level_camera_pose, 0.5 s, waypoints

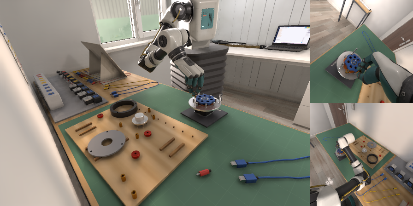R 131 276 581, 0 100 0, 70 0 -72, 3, tips 15 37 124, 24 56 125, 6 54 125, -10 43 56, -22 42 51. Base. Camera 387, -4 48 88, 100 9 0
R533569395500600500570500428003t500500500i500500500m500500500r500500500l500500500 B500500500

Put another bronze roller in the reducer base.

R533571395500600500570500428000t501507498i499495498m500497498r499501499
